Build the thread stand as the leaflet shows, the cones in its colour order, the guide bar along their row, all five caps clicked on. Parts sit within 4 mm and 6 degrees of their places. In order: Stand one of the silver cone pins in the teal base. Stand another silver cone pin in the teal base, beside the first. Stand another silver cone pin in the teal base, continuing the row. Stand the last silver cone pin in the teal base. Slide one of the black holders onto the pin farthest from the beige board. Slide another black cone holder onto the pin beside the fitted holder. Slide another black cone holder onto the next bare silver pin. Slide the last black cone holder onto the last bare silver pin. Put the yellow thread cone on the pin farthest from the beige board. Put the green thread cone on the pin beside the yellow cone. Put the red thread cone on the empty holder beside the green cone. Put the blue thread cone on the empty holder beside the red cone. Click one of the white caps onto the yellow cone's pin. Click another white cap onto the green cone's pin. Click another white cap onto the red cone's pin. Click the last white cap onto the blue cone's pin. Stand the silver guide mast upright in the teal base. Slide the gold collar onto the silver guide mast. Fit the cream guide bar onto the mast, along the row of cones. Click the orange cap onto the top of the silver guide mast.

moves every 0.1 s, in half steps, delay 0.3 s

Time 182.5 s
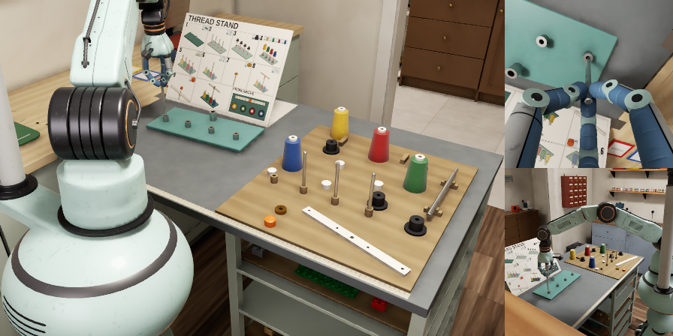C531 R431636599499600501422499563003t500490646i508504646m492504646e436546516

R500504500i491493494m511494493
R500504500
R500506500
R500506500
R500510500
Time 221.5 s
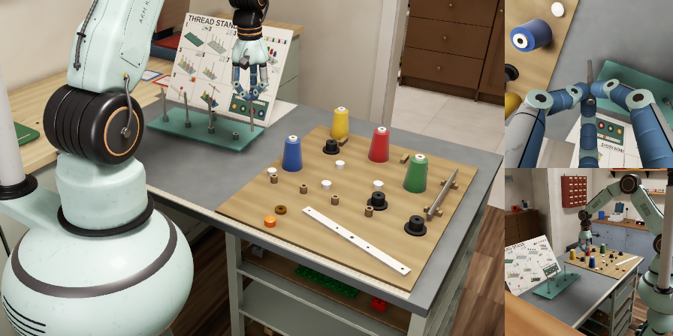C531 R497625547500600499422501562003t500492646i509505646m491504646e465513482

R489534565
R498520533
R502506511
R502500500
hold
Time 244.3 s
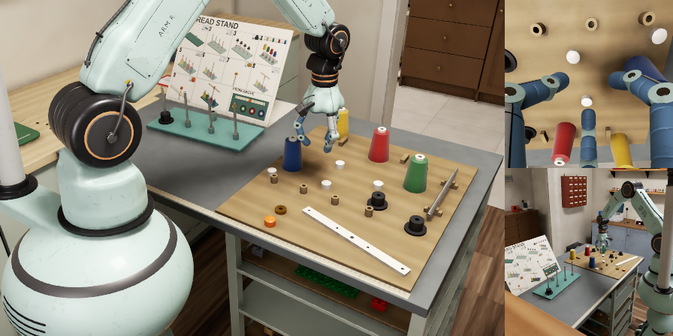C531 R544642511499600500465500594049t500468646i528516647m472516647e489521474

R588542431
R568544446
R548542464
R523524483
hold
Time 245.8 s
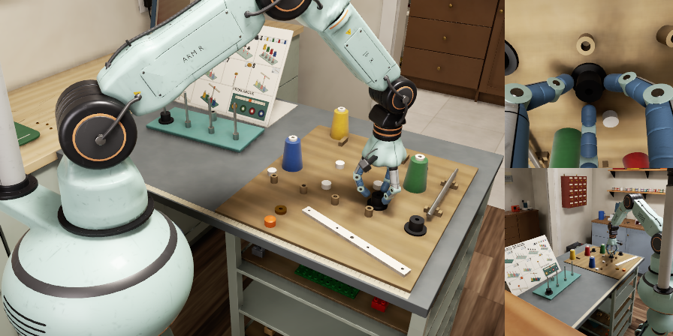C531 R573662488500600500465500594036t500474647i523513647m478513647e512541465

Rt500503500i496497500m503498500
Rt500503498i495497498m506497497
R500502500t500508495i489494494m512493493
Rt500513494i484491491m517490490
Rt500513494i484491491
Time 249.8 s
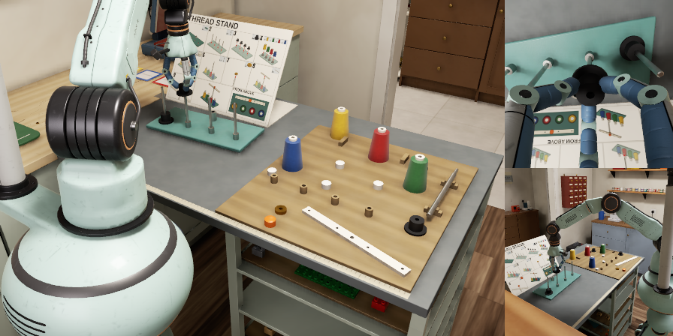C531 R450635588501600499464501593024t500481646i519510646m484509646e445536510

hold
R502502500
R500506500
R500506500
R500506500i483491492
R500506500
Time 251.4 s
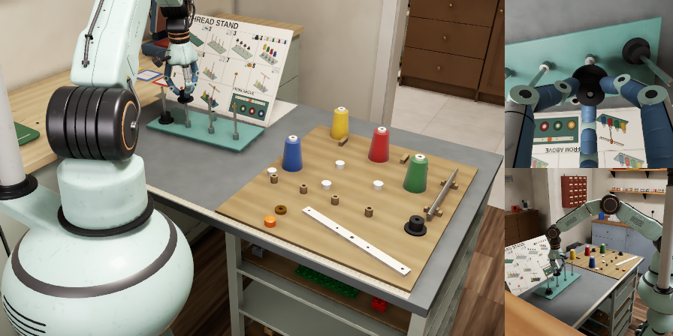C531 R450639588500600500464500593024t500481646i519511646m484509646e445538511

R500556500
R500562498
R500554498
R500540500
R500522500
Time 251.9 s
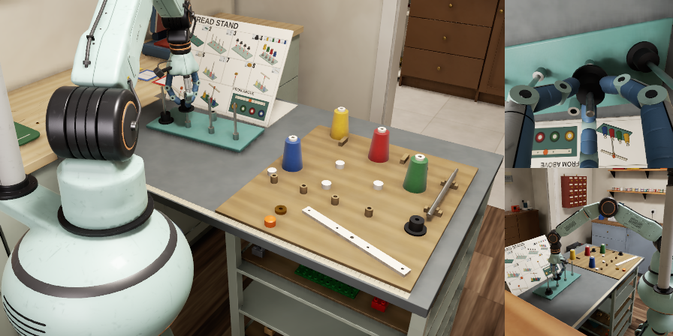C531 R450649588500600500464501593024t500481646i519511646m484510647e445541513

hold
hold
hold
hold
R500502500501500502500
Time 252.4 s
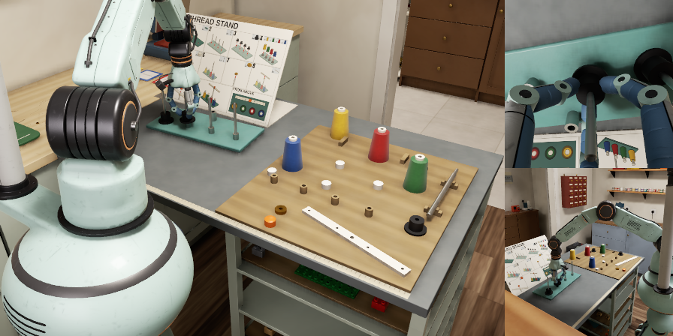C531 R450656588501600500464500593024t500481646i519511646m484510647e446546516

R500504500503500503500
R502506500
R500506500
R500506500
hold
R498502500
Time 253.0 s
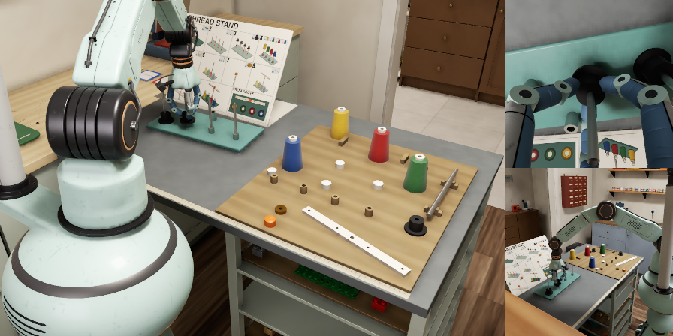C531 R450657588499600501464498593024t500481646i519511646m484510647e446546516

hold
R500502498
hold
R502500500
R502502500
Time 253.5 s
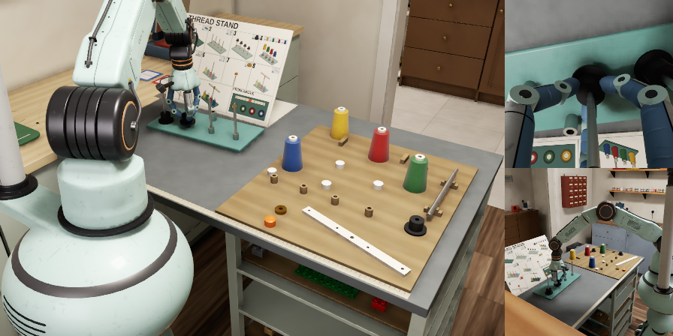C531 R450658588499600501464498593024t500481646i519511646m484510647e446546516

R501502502
R500502502
R498504500
R498506500t501511495i482491490
R500506500
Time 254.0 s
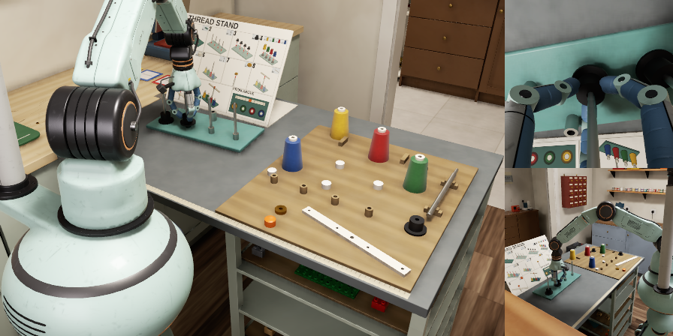C531 R451658588499600501464498593024t500481646i519511646m484510647e446547516

R500506500
R500508498
R500508500
R500506500
R500506500
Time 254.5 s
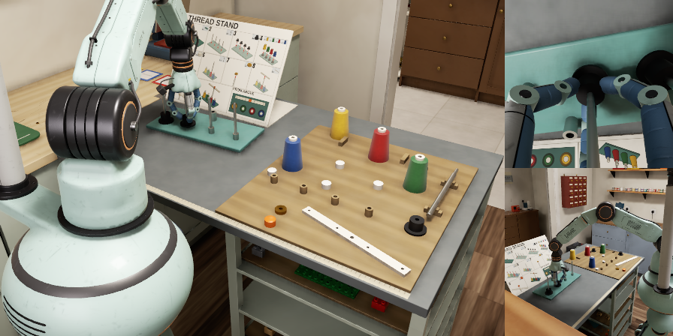C531 R450659588499600501464499593024t500481646i518511646m484510647e446547516

hold
hold
hold
Rt501507497i488494494m511495494
R500498500t500502499i497498499m503499499
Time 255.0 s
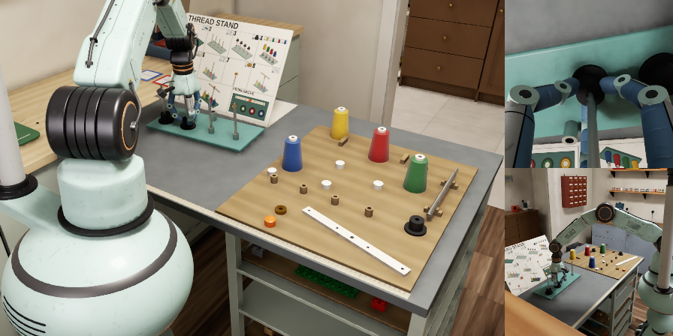C531 R450661588499600501464499593024t500481646i518511646m484510647e446548517

R500496500t500498500i501501500m499501500
R500492500t500496500i503502500m497502500
R500466500t500493500i505503500m493504500
R500434500t500489500i510506500m489507499
R503404497t500492500i506503500m492505500
R509390490
R536404470500498498500
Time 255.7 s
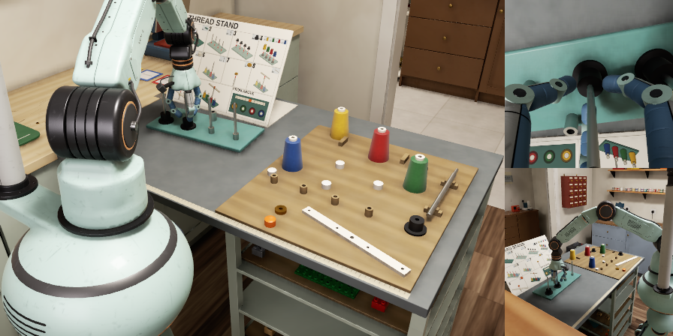C531 R450656588499600501464498593035t500475646i523513646m479512647e446546516

R566426448
R589446437499498496500
R604462434499496496500
R611476440499494496500
R614484445499496494500
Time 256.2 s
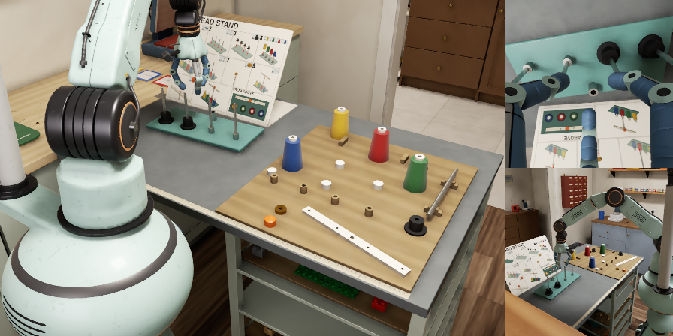C531 R461631580500600503463498593048t500468646i528516646m472516647e449529504

R619490448500496492500
R620496453502494492500
R622500453501494494500
R624502455500494492500
R623504459500494492500
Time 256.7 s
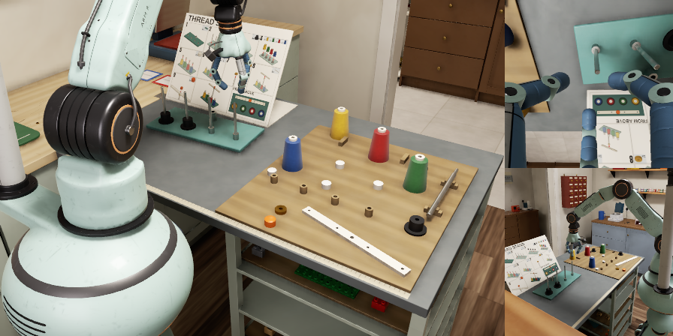C531 R492625564505600504458499591048t500468646i528516646m472516647e461520493

R625508460502494492500
R622510463502494490500
R624514464502494490500
R626516464502494492500
R624520464502494492500
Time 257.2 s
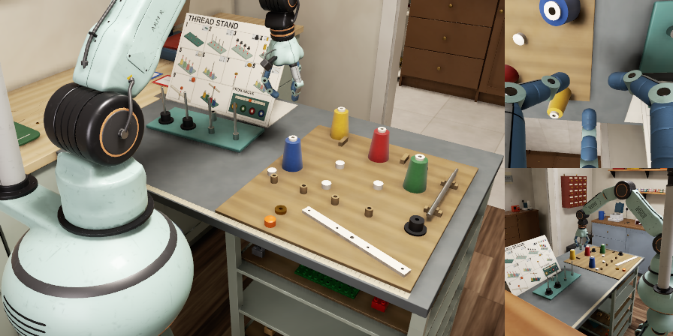C531 R527627552511599506453500588048t500468646i528516646m472516647e475521487

R624522464502494490500
R622524463502494492500
R622528463502494492500
R619534465504494493500
R617540464504496493500
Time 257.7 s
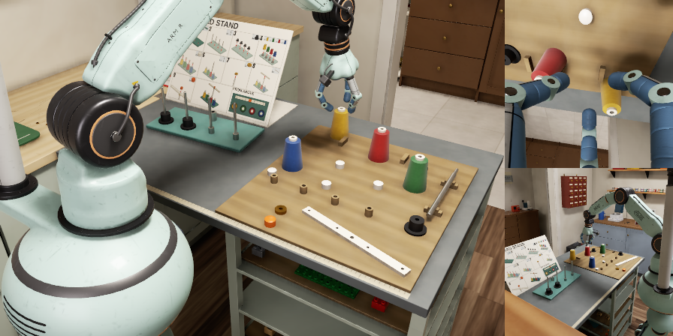C531 R561631542517598509447502585048t500468646i528516646m472516647e491531485

R617546464502496492500
R611556465
R601566466503498495500
R572570476
R540564487
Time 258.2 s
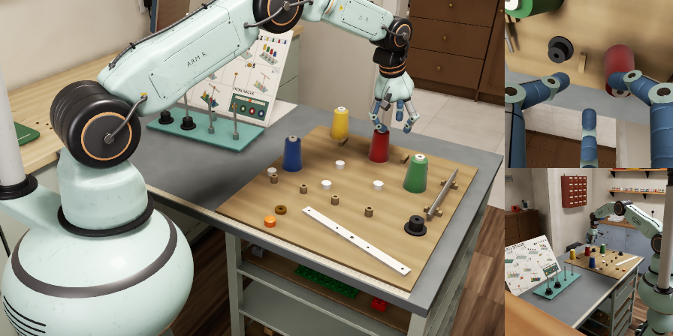C531 R594642532521597511443503582048t500468646i528516646m472516647e509552481

R517540498
hold
R500502502500498498500
hold
hold
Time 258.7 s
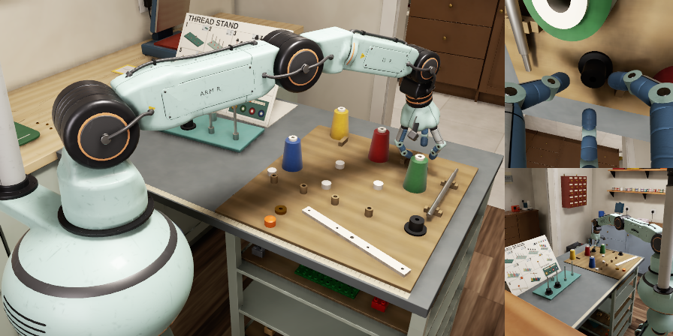C531 R608656527523597513443503582048t500468646i528516646m472516647e519579478

R500516500t500504500i496498500m504497500
R498532500
R498532500t500504500i496498500m504497500
R500522500t500504500i496498500m505497500
R500512500t500504500i496498500m505497500
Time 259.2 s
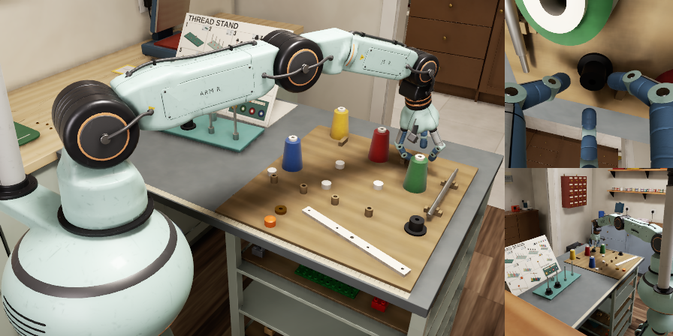C531 R608659527523596513442503581044t500470646i526515646m474515647e519579478

Rt500504501i496498501m505497500
R500500500t500504500i496498500m505497499
Rt500504500i496497500m505497500
Rt500505500i495497500m502499500
Rt500503499i495497498m504498498
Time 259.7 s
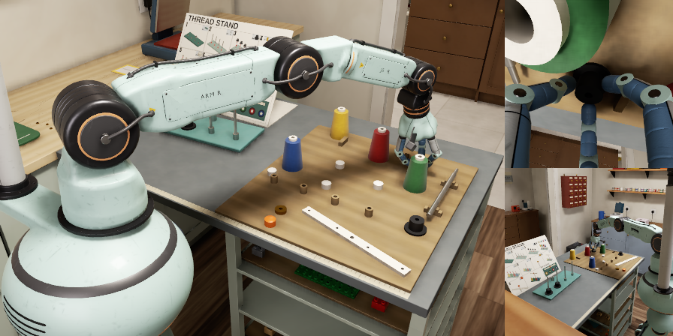C531 R608663527523596513442503581030t500476647i521512647m481511647e519582478

Rt500508496i489494494m510494494
Rt500511495i485491492m515491492
Rt500509496i489493494m511494494
hold
R500496500m510494495
R500470502
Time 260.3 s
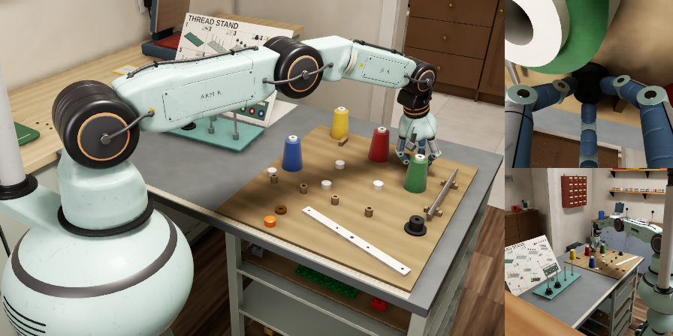C531 R608663527523596513442503581025t500479646i518511646m483509646e519582478

R493442503
R473418508500502500500
R451402517
R428408528t500510496i488492494m511493495
R410424534t500511495i487491493m513492494
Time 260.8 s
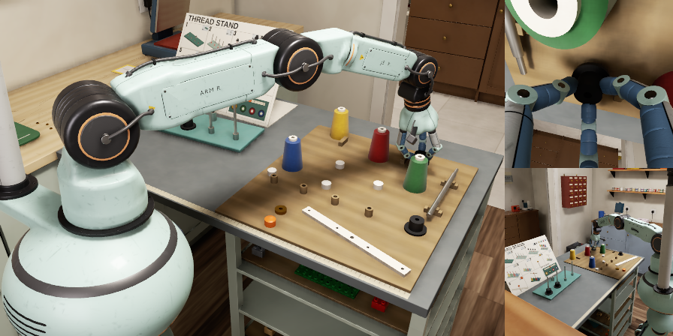C531 R607657527523596513442503581025t500479646i518511646m483509646e519576478

R399440538t500513494i485490491m515491492
R392448540500502502500
R389458542i486490492
R389464542500502502500
R389470544
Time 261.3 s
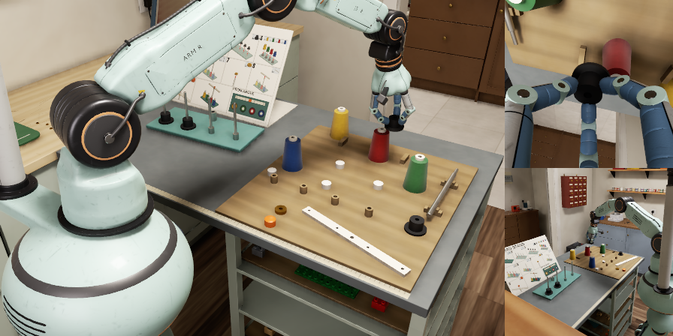C531 R587634535524596513443503582024t500479646i517511646m484509646e505543481

R385474545500502502500
R385478545
R387482543
R385484543500502502500
R385486543
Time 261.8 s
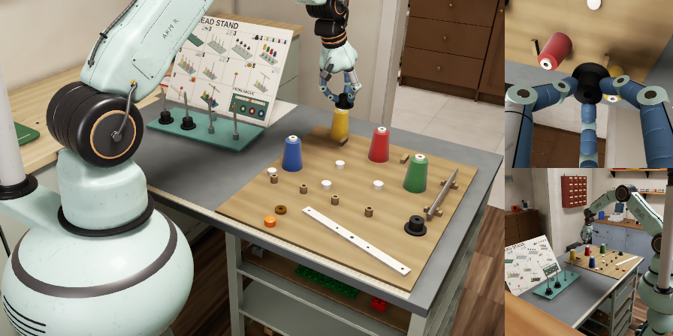C531 R556625546524596513445503583024t500479646i517511646m484509646e486525483

R383490544
R385494545500502502500
R385496543
R383498544
R383502542500502500500
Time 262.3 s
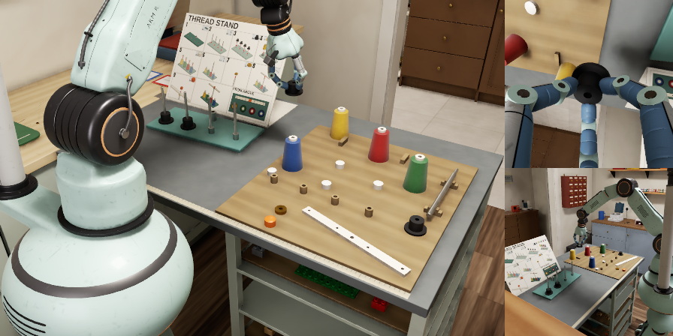C531 R524621558525596512446503584024t500479646i517511646m484509646e470518486

R385506543
R383510544
R387516543
R401530536501500502500
R421544529i487489492m514491492
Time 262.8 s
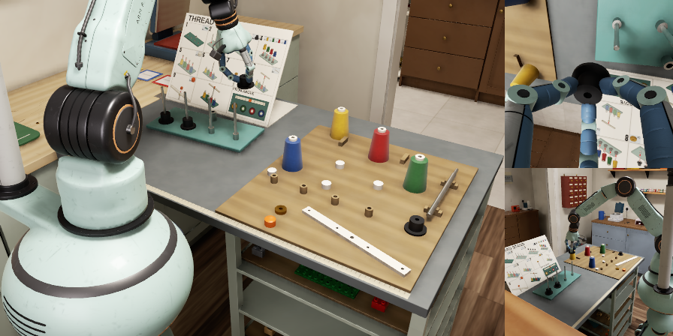C531 R492621570525596511448504585024t500479646i517511646m484509646e456517491

R455556516
R486558505
R500536500
hold
R500500500500500500500
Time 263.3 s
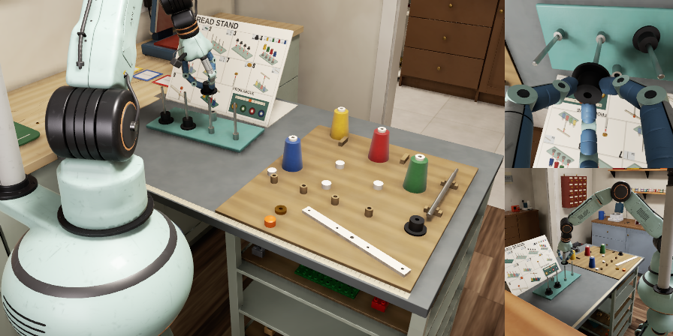C531 R468631578525596512448503585024t500479646i518510646m484509646e447523499

Rm513491493
hold
R502504500498500501500
R502506499495500505500
R502508500495500505500
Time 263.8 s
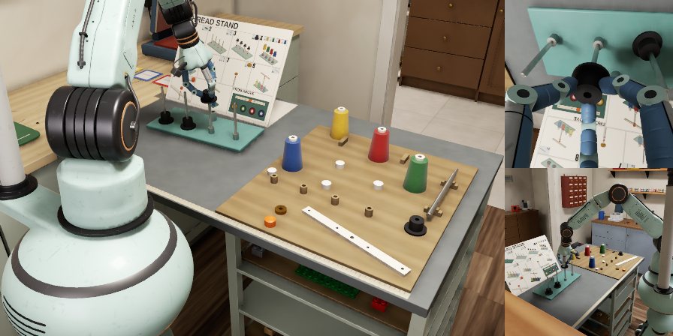C531 R468635579525596512448503585024t500479646i518510646m484509646e447525501

R504506501497500505500
R502506500497500503500
R500506500
R500506500
R500506500
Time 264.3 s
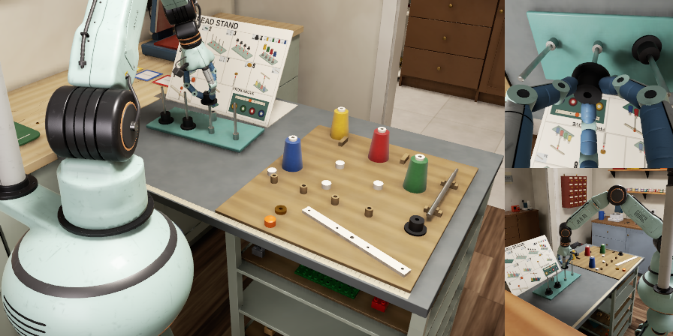C531 R468637578521597508448504585024t500479646i518510646m484509646e448526502

R500506500
R500508500
Rm512490493
hold
hold
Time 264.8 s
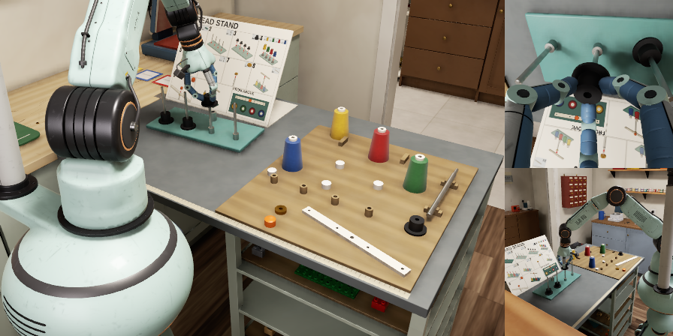C531 R469638578521598508448504585024t500479646i518510646m484509646e448527503

R500520500
R498540500
R500556500
R500560500
R500554498
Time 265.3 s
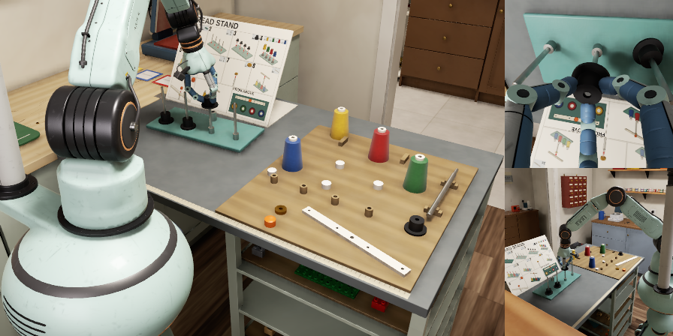C531 R469641578521598508448504585024t500479646i518510646m483508646e449528504

R500540498
R500522500
hold
hold
hold
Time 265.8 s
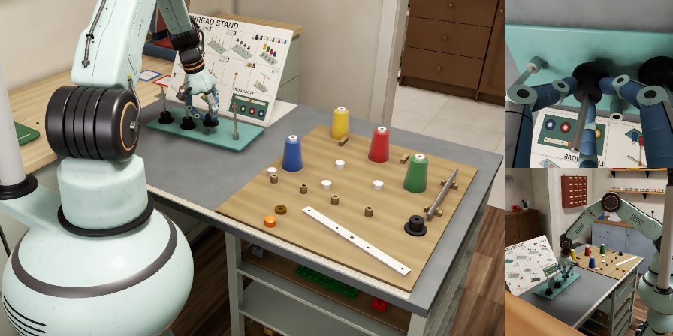C531 R469655578521598508448505585024t500478646i517510646m483508646e449536510

hold
R500504500
R500508502499500498500
R500508502
R500506502i488489493m512491494
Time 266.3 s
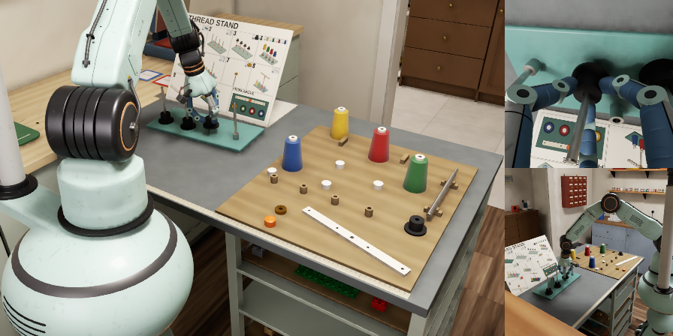C531 R469656578521597508448504585024t500478646i517510646m483508646e449536510

R500504500
hold
R498502500
R498502500
R500502498
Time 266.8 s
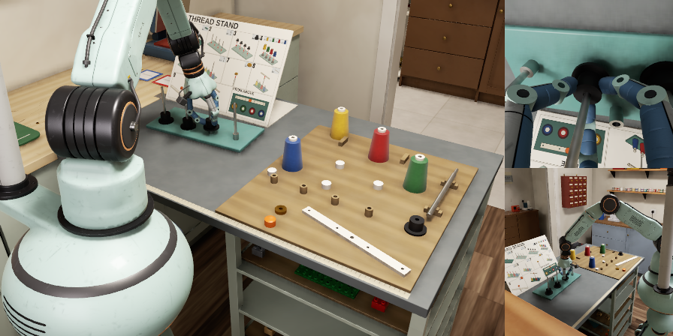C531 R469658579522597507448506585024t500478646i518510646m483509646e449538511

R502502499
hold
R501500502
R501502502
R500502502
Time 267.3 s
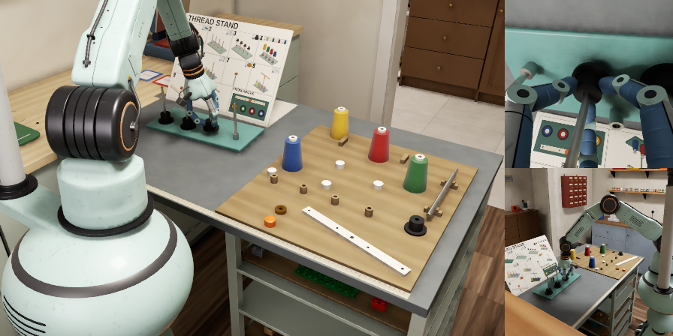C531 R469658578522597507448506585024t500479646i518510646m483509646e449538511

R500504500
R500506498t500510495i493492496m507494496
R500508498
R500508500t500511495
R500506500i492493496
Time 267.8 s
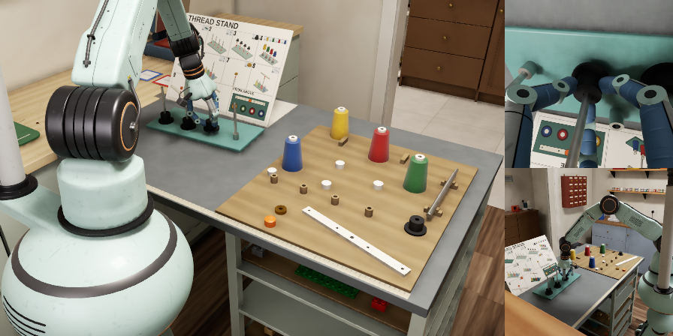C531 R469659579522597507448506585024t500478646i518510646m483509646e449539511

R500506500
R500508500
R500508500
hold
hold
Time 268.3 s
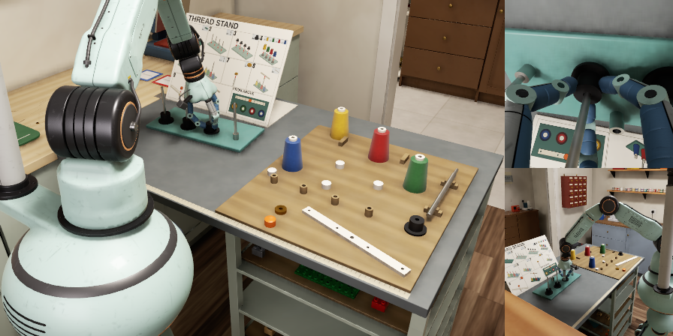C531 R469661579522597507448506585025t500478646i518510646m483509646e449540512

hold
R500498500t500506498i496496498m504497498
Rt500499500i499500500m501500500
R500496498t500498500i502501500m498501500
R500492498t500496500i504502500m496502500
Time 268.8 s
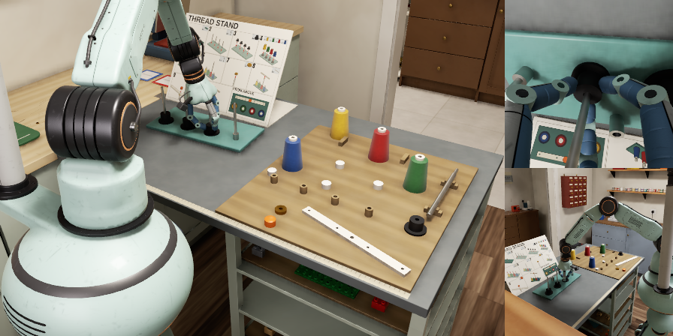C531 R469662579522597507448506585025t500478646i518510646m483509646e449540512

R500466498t500491500i509505500m490506500
R501436494i508505500
R508408473500498502500t500495500
R520398449
R538410427499498504500
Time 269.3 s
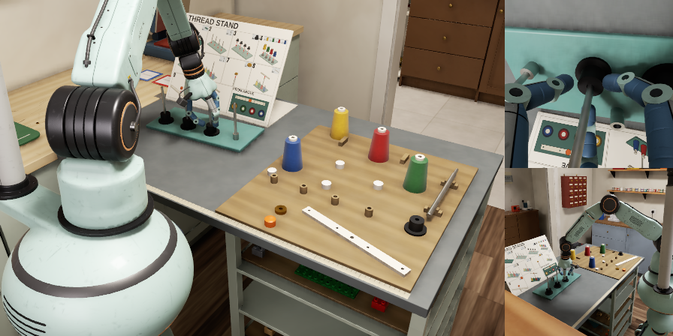C531 R469656578522597507448506585040t500471646i524513647m477513646e449538511

R556428411497498503500
R574450405497496503500
R584466407497496505500
R592480409497496505500
R597488410495496505500
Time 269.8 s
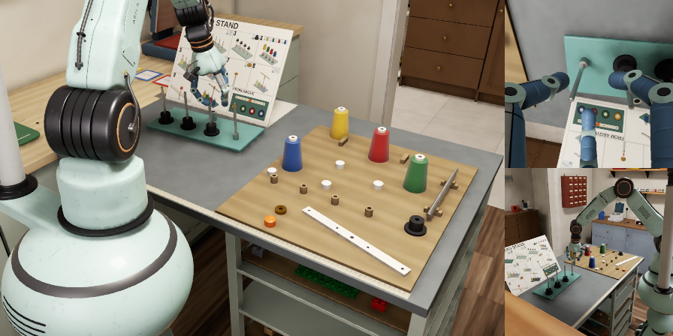C531 R479633560519598508445504584048t500468646i528516647m472515646e452518493

R598496414495496505500
R600504415497496503500
R602508415497496503500
R601512419495496505500
R603516420495496505500
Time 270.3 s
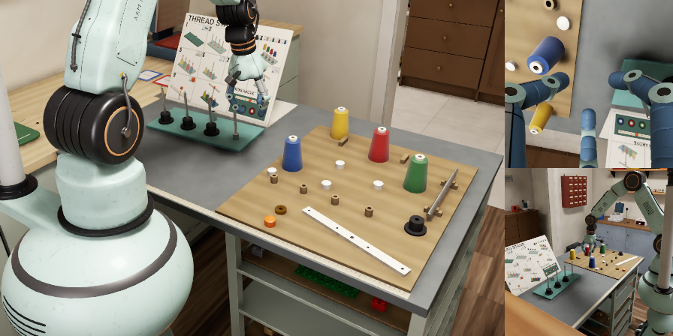C531 R504629536513599506441503581048t500468646i528516647m472515646e463509477

R603518420497496503500
R601520421497494503500
R601524419495494503500
R599528421495496503500
R599530419497496503500
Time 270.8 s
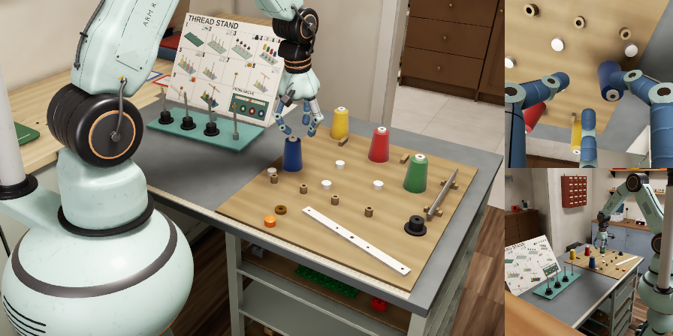C531 R535634511507600505437501578048t500468646i528516647m472515646e481513469

R598530418497496503500
R595532420497496503500
R596536418495496503500
R593538419
R591542419498498501500
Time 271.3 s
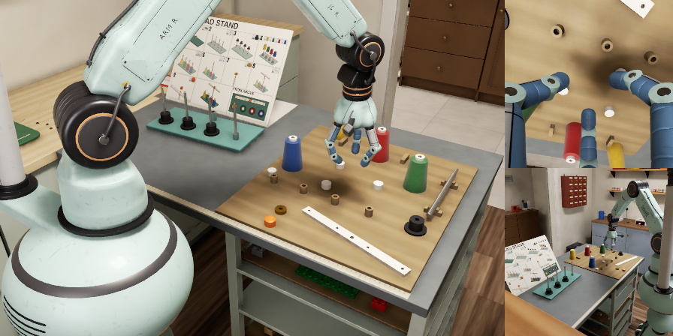C531 R560641491503600503434500575048t500468646i528516647m472515646e496521464

R586544422
R571544437498498500500
R550538454
R526522477
R508506494
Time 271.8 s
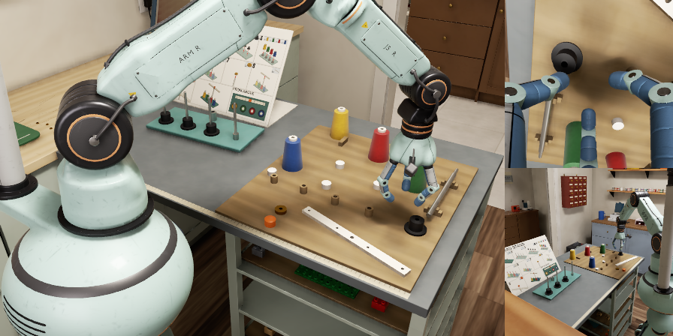C531 R585652469500600501432499574048t500468646i528516647m472515646e514538455

hold
hold
R500518502t500504500i496498500m504498500
R499534504
R500532502t500504500i496498500m504498500
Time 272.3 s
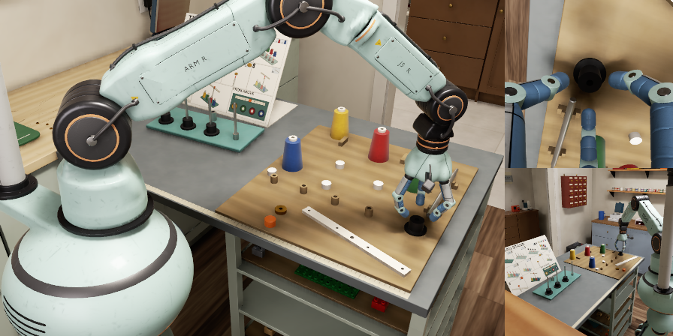C531 R589656464500600500432500573048t500468646i528516647m472516646e519545452

R500524502t500504500i496498500m504498500
R500512500t500504500i496498500m504498500
Rt500504500i496497500m504498500
Rt500504500i496497500m504498500
Rt500504500i496497500m504498500
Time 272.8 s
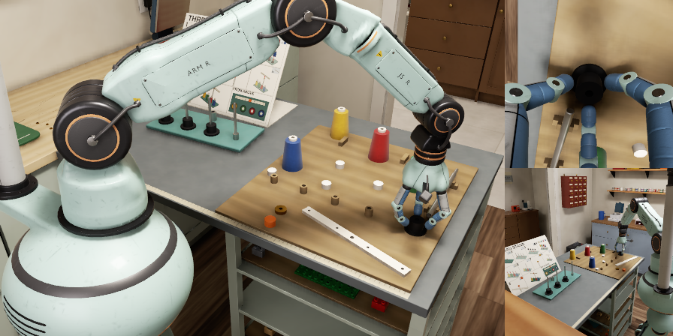C531 R589663465500600500432500573037t500474646i523513647m477513646e521548453

Rt500504500i495498500m504498500
Rt500502500i499500500m500500501
Rt500504498i493497497m506497497
Rt500509496i487493493m512493493
Rt500512494i483490490m517490490
Rm516491492
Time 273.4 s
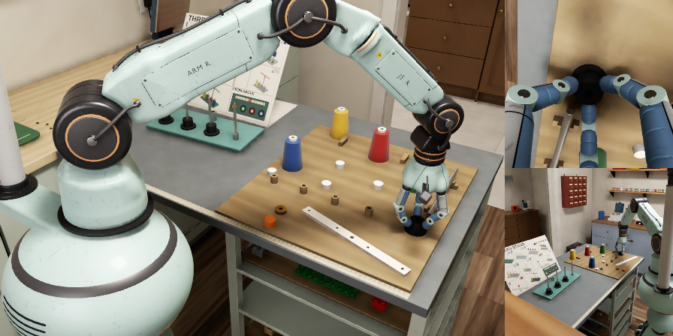C531 R589663465500600500432500573027t500479647i519511647m481511647e521549453

R497498503i485491492m515492492
R487482513
R473464527
R454452549
R434450569
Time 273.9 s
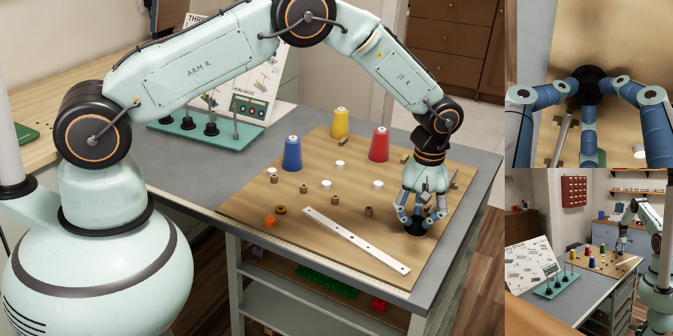C531 R589663465500600500432500573024t500480646i517510646m483510646e521548453

R424450579
R421452582500498502500
R421456582i486490493m514491493
R419458580
R419460580
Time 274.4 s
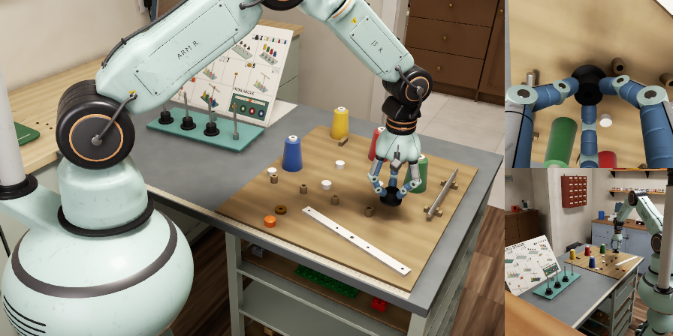C531 R575651479501600500432501573024t500480646i517510646m483510646e510534460

R421460582
R420462584
R419464583
R419466583
R419468583502498500500
